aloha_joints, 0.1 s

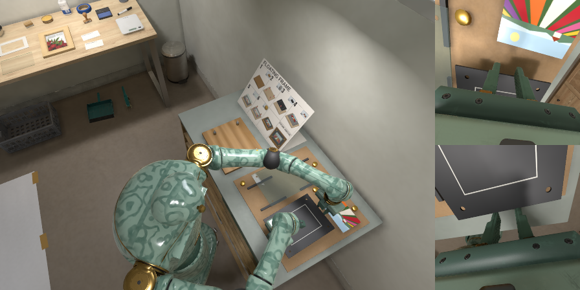R joints 101 -3 -85 78 129 -118 73, 475 81 69, -3 -1 -100, 75 -67 -1, 28. L joints 89 28 -56 61 115 -136 -56, 646 276 73, 2 2 -100, 75 -67 0, 28. Torso joints 240. Base. Camera 369 -243 1201, -20 51 -84, 94 33 -2
[1.551, 0.493, -0.977, 1.070, 2.003, -2.371, -0.972, 0.25, 1.764, -0.057, -1.478, 1.356, 2.256, -2.065, 1.269, 0.25, 0.240, 0.000, 0.000, 0.000]

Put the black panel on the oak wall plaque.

[1.565, 0.483, -0.999, 1.084, 2.059, -2.383, -0.906, 0.25, 1.771, -0.029, -1.463, 1.371, 2.251, -2.070, 1.240, 0.25, 0.240, 0.000, 0.000, 0.000]
